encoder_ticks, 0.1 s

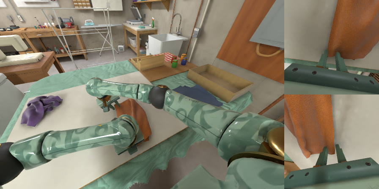R joints 81 4 -74 60 93 -125 -87, 609 -82 836, 14 -30 -94, -1 95 -30, 26. L joints 81 2 -94 108 96 -106 140, 350 -79 819, 11 -10 -99, 0 -99 10, 25. Torso joints 259. Base. Head -28 42. Camera 174 -39 1300, 66 -35 -67, -47 -88 0
2970,2093,1201,2733,3101,623,1064,26,2969,2076,977,3279,3136,837,3641,25,259,0,0,2048,1730,2525

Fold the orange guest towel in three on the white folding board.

2968,2094,1201,2733,3099,625,1062,19,2968,2079,977,3276,3140,838,3642,19,258,0,0,2048,1731,2525
